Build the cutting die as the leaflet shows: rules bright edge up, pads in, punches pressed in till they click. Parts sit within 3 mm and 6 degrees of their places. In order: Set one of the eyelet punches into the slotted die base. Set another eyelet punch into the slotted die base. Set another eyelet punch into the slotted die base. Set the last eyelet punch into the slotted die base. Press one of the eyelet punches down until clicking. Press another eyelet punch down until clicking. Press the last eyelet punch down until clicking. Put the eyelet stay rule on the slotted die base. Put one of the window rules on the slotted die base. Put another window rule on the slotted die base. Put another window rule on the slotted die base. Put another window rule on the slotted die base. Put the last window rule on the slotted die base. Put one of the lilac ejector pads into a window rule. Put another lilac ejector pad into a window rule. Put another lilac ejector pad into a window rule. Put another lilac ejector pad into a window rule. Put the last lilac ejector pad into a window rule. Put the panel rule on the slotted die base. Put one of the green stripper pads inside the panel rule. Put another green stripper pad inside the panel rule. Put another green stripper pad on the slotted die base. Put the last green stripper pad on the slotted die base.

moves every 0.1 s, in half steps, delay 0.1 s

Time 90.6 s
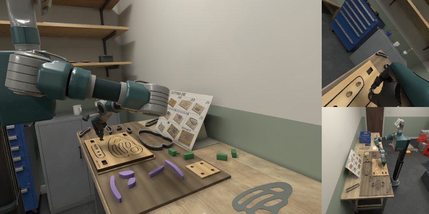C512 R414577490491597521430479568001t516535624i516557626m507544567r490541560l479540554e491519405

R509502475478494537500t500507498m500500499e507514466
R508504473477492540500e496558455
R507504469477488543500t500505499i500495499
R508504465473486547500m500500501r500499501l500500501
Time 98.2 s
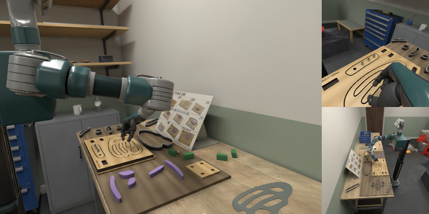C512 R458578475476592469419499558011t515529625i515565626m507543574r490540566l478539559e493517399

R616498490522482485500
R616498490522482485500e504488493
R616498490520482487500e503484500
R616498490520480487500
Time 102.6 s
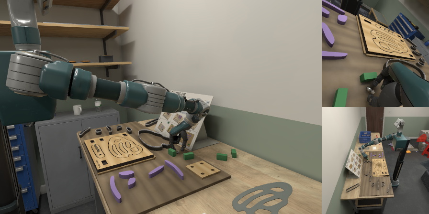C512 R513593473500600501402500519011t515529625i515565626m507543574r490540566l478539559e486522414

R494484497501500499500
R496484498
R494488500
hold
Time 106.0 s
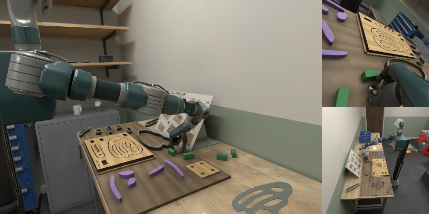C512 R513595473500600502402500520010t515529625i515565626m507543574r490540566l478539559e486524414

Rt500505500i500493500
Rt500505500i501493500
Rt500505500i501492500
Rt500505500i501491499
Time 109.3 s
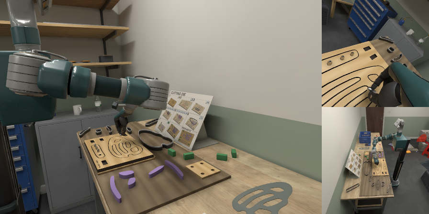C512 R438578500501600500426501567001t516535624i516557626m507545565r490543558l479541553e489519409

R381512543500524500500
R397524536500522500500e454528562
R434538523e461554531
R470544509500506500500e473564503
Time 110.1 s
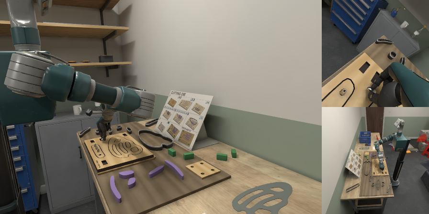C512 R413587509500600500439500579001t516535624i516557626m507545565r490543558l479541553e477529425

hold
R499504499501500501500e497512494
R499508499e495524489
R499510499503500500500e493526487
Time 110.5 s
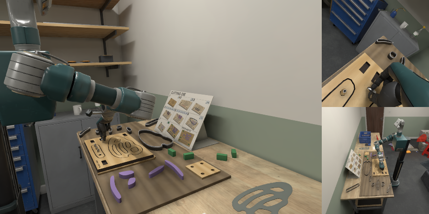C512 R413587508499600501439499579001t516535624i516557626m507545565r490543558l479541553e477532423

R499508499e495522491
R497506500e496514496
R497506500
R497506500t500507498r500499500
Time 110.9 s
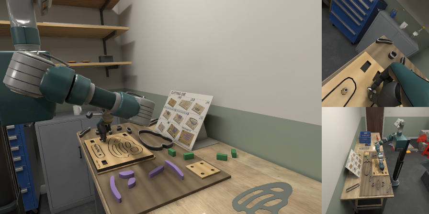C512 R413589509499600502439498579001t516535624i516557626m507545566r490543558l479541553e476535422

R499506499
R499500499
hold
hold
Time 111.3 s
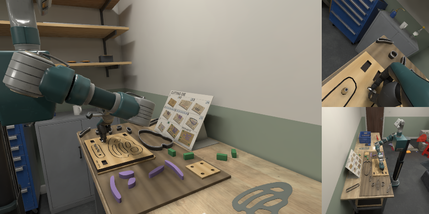C512 R413589509499600502439498579001t515535624i516557626m507545566r490542558l479541553e476535422

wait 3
Rt501506498i501494498
Rt500502499i500498499
Rt500499500i500501500
R497498500t500499500i500501500
Rt500498500i500502500
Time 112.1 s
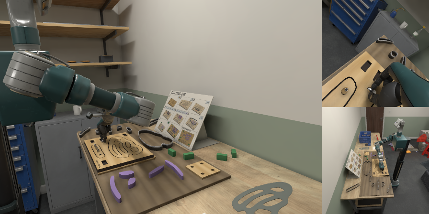C512 R413589508499600502439498579003t515534624i516558626m507545566r490542558l479541553e476535422

Rt500498500i500502500
Rt500496500i499505500
Rt500496500i499506500m500500502r500500502l500499503
R499500499m499501504l500499504
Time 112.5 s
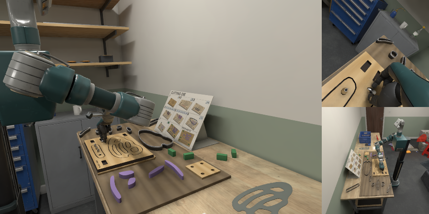C512 R413589509499600502439498579009t515530624i515563626m507545566r490542559l479540553e476535422

Rm499499506r500497504l500499503
Rr500498504l500500502
Rm500500502l500500502
Rm500500502r500500502
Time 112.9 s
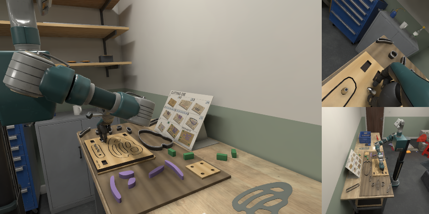C512 R413589508499600502439498579011t515529624i515565626m506544572r490539564l478540558e476535422

Rm500500502r500500502l500500502
Rl501500501
Rm500500501r500501501l501500501
Rm500500501r500501501
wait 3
R500502500
hold
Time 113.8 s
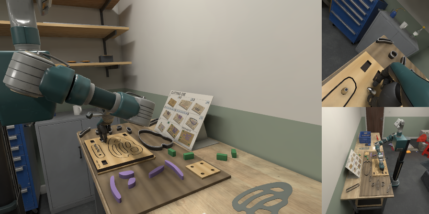C512 R413589509499600502439498579011t515529624i515565626m506544574r490540566l479540559e476535422

R499500499
hold
R499500499i500499499
R499494499503500497500
R496476498509500489500
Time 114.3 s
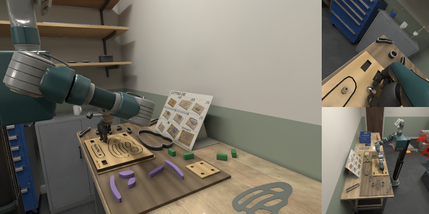C512 R413589508500600503439498579010t515529624i515564625m506544574r490540566l479540559e476535422

R493468496515500478500
R489482491525498463500
R486498488533498453500e483534494
R485502490537500449500e469566485
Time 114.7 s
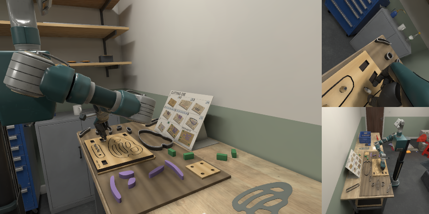C512 R413585508524595520438499578010t515529624i515564625m506544574r490540566l479540559e476536422

R488504490538500450500e455584476
R489504491537498452500e451584472
R489506491531500457500e458566476
R490504493525500465500e464550479
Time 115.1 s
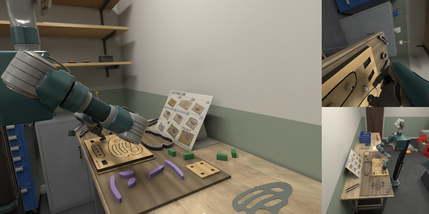C512 R412585507552574542438499578010t515529624i515564625m506544574r490540566l479540559e467552417

R493502496516500476500e474536481
R497502497507500488500e485520487
hold
hold
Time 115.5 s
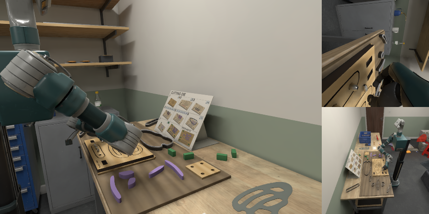C512 R412585506560564548438500578010t515529624i515564625m506544574r490540566l479540559e463557414

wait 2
R497500500t500499500i500501500
R497504500501500501500
R497508503
R497512503501500501500
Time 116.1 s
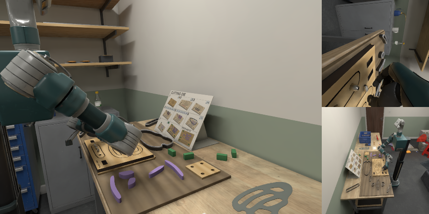C512 R411586507560565548438499578012t515528624i515565625m506544574r490540566l479540559e463557414

R497512503
R497512500
R499512499
R499512499
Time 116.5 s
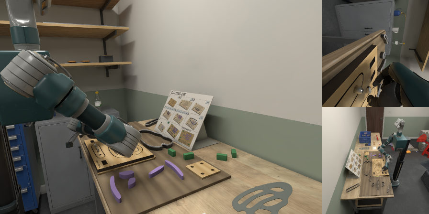C512 R411588507559565548438499578012t515528624i515565625m506544574r490540566l479540559e462558413

R497510500
R497508500
R497506500
R499506499
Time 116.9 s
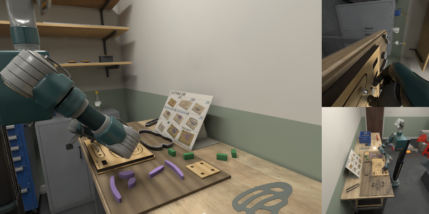C512 R411590507559565548438499578012t515528624i515565625m506544574r490540566l479540559e461559412

R499508499
R497500500i500501501
Ri500501501
R499500501
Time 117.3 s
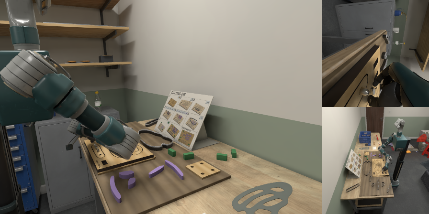C512 R411590507559565548438499578012t515528624i515565625m506544574r490540566l479540559e461559412

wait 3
Rt500502500i500498500
Rt500505500i500495500
Ri500494500
Rt501505500i501493500
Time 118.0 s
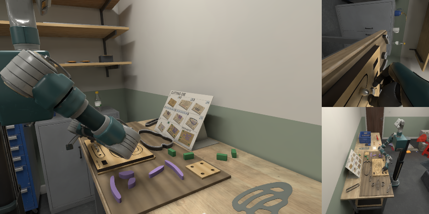C512 R411590507559565548438499578007t515531624i515563626m506544574r490540566l479540559e461559412

Rt500504500i501492499
Rt500504500i501492499
Rt500504500i501492499
Rt500503499i501495498
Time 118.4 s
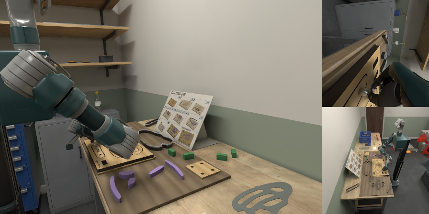C512 R411590507559564548438498578002t515534625i516558627m506544574r490540566l479540559e461559412

Rt501507497i502491496m500500498r500500498l500500499
Rt501511496i502487495m500500497r500500497l500500497
Rm500500497
Ri502488496m500500497r500500497l501500498
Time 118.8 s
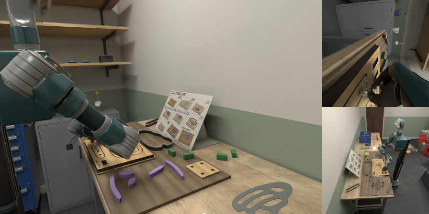C512 R411590507559564548438499578000t515535624i516557626m506544571r490540563l479540557e461559412

Rm500500497r500500497l501501498
Rm500500497l501501498
Rm500500497r500500497l500500498
Rm500500497l500500498
Rm500500497r500501497l500500498
hold
Rm500500497l500501498
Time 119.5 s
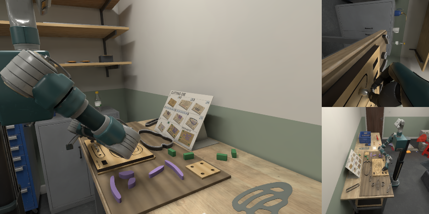C512 R411590507559564548438499578000t515535624i516557626m506544566r491541558l479540553e461559412

R499498499t501510497i502489496r499501499
R500474497t501508498i501491497m500501498r499501499
R502444496498500504500t501506498i501493498r499501499
R505436482491498522500t501503499i501496499m500500501r500501500l500500501
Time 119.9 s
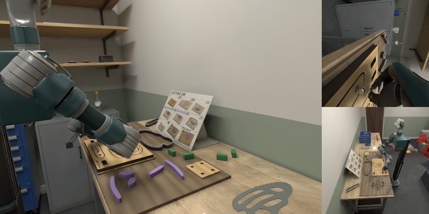C512 R412584506558565548438498578001t515535624i516557626m506545563r490542557l478541551e463557413

R512446464482496542500m500499503r500500502l500499502
R520466451477494552500t500504499m500499503r500500503e558468451
R520484448474492557500t500505499i500496499m500499503l501499502
R520494448473490559500
